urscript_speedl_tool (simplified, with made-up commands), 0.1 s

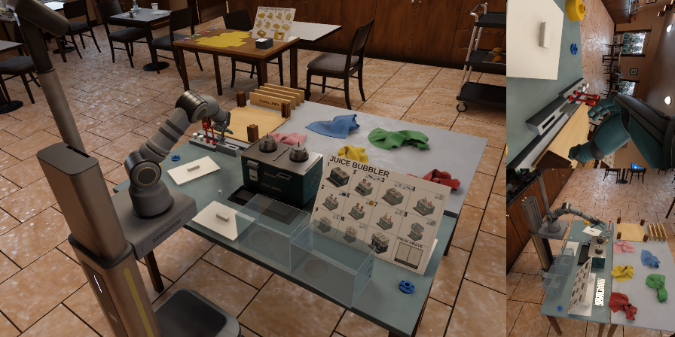R -187 826 1568, 42 71 56, -81 2 58, 57, tips 13 5 105, 18 74 105, 4 74 105. Base. Camera 1005, -4 55 83, 100 7 0

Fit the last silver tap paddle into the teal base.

speedl(in_tool([-0.009, 0.175, 0.137, 0.00, 0.00, 0.00]), a=5)
rq_move(74)
set_thumb([0.000, 0.000, 0.000])
set_index([0.000, 0.000, 0.000])
set_middle([0.000, 0.000, 0.000])
set_base([0.000, 0.000, 0.00])
